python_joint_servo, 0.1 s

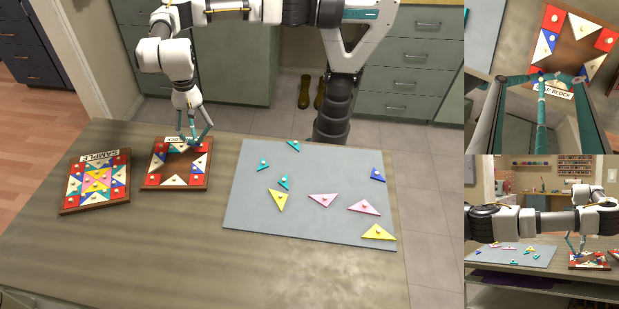R joints 104 78 -92 94 -88 97 -72, 490 -448 63, 0 0 -100, -3 -100 0, 7, tips 0 -11 199, 7 5 199, -8 5 199. Torso joints 288. Base. Camera 1143 -126 758, -65 -21 -73, -23 97 -7
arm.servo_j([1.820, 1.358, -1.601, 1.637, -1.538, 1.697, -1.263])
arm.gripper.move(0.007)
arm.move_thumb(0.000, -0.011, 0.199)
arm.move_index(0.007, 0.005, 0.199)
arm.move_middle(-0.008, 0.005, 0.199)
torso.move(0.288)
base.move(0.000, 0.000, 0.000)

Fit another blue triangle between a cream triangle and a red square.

arm.servo_j([1.803, 1.363, -1.600, 1.582, -1.549, 1.683, -1.499])
arm.gripper.move(0.000)
arm.move_thumb(0.000, -0.006, 0.197)
arm.move_index(-0.001, 0.000, 0.196)
arm.move_middle(0.000, 0.000, 0.196)
